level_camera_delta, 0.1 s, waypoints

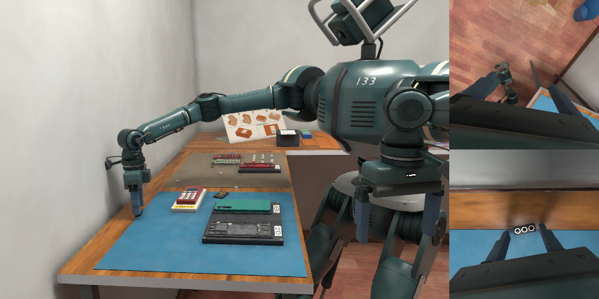R -278 405 976, 2 100 -4, -10 4 99, 61. L 278 279 528, 0 100 0, -99 0 -14, 110. Base. Camera 429, -1 23 97, 100 4 0

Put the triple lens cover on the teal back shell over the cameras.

R500503500501500501500 L500500500500499500500 B500500500
